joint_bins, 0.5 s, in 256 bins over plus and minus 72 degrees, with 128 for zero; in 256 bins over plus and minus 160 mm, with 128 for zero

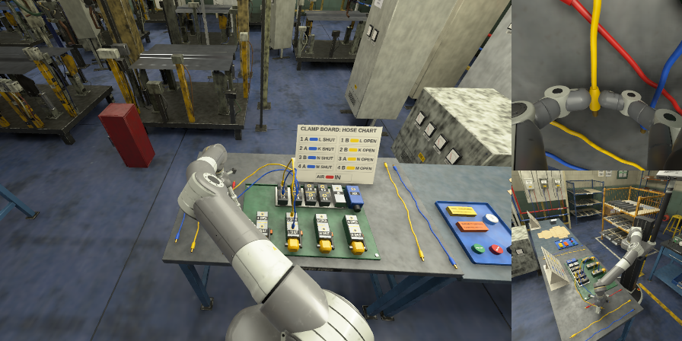R joints -33 81 -47 58 36 75 122, 738 155 4, -5 3 -100, -91 -42 3, 7, tips 0 -19 157, 30 124 158, 0 12 159, -30 124 158. Torso joints 895. Base. Head -13 45. Camera 19 139 907, 69 -16 -71, -22 -97 0

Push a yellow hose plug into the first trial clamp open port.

128 128 128 128 128 128 128 0 128 136 123 128 119 134 128 117 120 128 120 134 128 128 128 128 128 128
